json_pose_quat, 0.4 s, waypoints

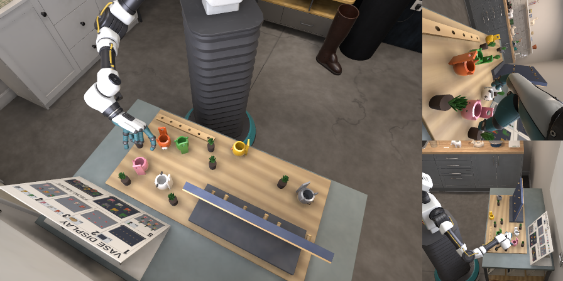R 478 -439 115, 57 -9 -82, 30 95 10, 86, tips 15 -4 124, 23 97 126, 7 97 125, -10 40 66, -21 39 59. Base. Camera 971 -278 914, -49 11 -86, 23 97 -1
{"arm": {"position": [0.478, -0.439, 0.115], "rotation": [0.300, 0.158, 0.941, 0.001], "gripper": 0.086, "thumb": [0.015, -0.004, 0.124], "index": [0.023, 0.097, 0.126], "middle": [0.007, 0.097, 0.125], "ring": [-0.010, 0.040, 0.066], "little": [-0.021, 0.039, 0.059]}, "base": [0.000, 0.000, 0.000]}

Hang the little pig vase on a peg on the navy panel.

{"arm": {"position": [0.468, -0.450, 0.099], "rotation": [0.306, 0.062, 0.950, -0.016], "thumb": [0.015, -0.004, 0.125], "ring": [-0.010, 0.041, 0.066]}, "base": [0.000, 0.001, 0.000]}
